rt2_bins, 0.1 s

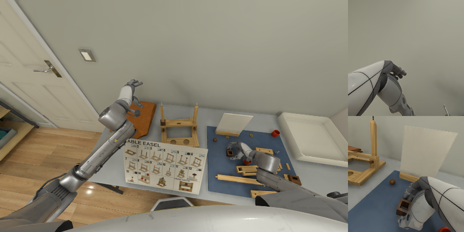R 413 -403 34, 9 41 -91, 97 -23 0, 48, tips 13 18 134, 25 83 136, 7 82 135, -11 43 71. L 652 110 363, 59 -36 -72, -78 -6 -62, 104, tips 9 10 133, 25 -112 135, 6 -113 135, -11 -113 131. Base. Camera 129 -10 824, 62 -6 -78, -11 -99 0

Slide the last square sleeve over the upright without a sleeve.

0 128 128 128 128 128 128 158 128 129 128 128 127 128 128 127 128 128 128 128 128 128 128 128 128 128 0 128 128 128 128 128 128 128 128 128 128 128 128 128 128 128
